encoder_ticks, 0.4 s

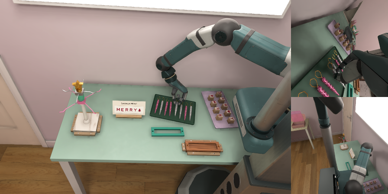R joints -58 73 70 78 149, 293 383 39, -34 4 -94, -13 -99 0, 0, tips 15 36 124, 16 57 126, 7 43 70. Torso joints 740. Base. Camera -490 537 872, 69 2 -72, 9 -99 6
1387,2884,2849,2931,3738,0,15,36,124,16,57,126,7,43,70,740,0,0,2048

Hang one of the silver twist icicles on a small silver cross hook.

1387,2872,2859,2932,3735,0,16,40,123,17,53,125,7,43,70,740,0,0,2048
